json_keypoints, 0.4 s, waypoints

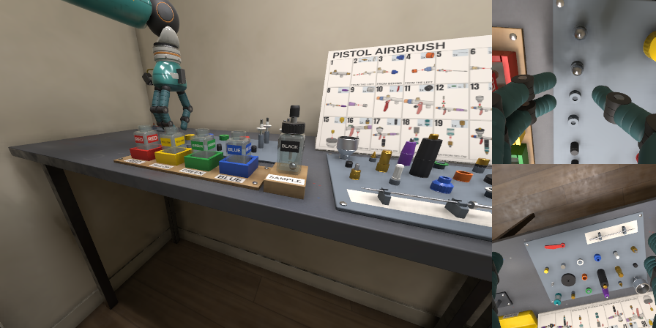R 353 -119 259, 0 0 -100, 0 100 0, 126, tips 0 -75 146, 12 74 147, -12 74 147. L 439 464 65, -1 -1 -100, 98 22 -1, 32, tips 0 25 146, 12 -24 146, -12 -24 146. Base. Head 34 20. Camera 169 53 121, 77 53 -35, 56 -83 0
{"right": {"points": [352.8, -118.8, 379.4, 352.7, -191.9, 259.4, 352.7, -45.8, 259.3], "thumb": [0.0, -74.9, 145.6], "index": [11.5, 73.6, 146.7], "middle": [-11.5, 73.6, 146.7]}, "left": {"points": [440.1, 465.1, 184.9, 463.9, 469.7, 64.5, 413.4, 458.3, 65.2], "thumb": [0.0, 25.3, 145.7], "index": [11.5, -23.7, 146.4], "middle": [-11.5, -23.7, 146.4]}, "base": [0.0, 0.0, 0.000], "head": [0.599, 0.353]}

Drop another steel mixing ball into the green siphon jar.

{"right": {"points": [352.3, -118.9, 379.5, 352.3, -191.9, 259.5, 352.3, -45.8, 259.6]}, "left": {"points": [443.2, 466.1, 171.9, 467.9, 471.2, 51.7, 417.2, 459.8, 52.0], "thumb": [0.0, 25.4, 145.6], "index": [11.5, -23.8, 146.4], "middle": [-11.5, -23.8, 147.1]}, "base": [-0.2, -0.1, 0.000]}
